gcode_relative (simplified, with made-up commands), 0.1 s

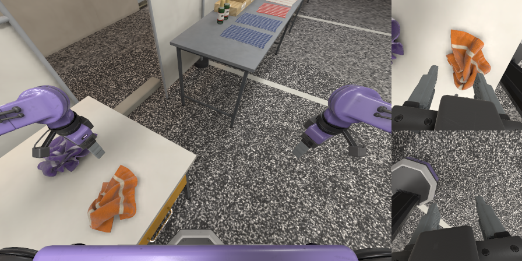R 401 -360 1032, 0 0 -100, 48 -88 0, 60. L 399 340 1032, 0 0 -100, -48 -88 0, 60. Base. Head 0 54. Camera 123 0 1522, 58 0 -81, 0 -100 0

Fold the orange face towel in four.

T1 G91 G1 X0.3 Y0.8 Z-0.3
M100 (base) 0.0 0.0 3.6
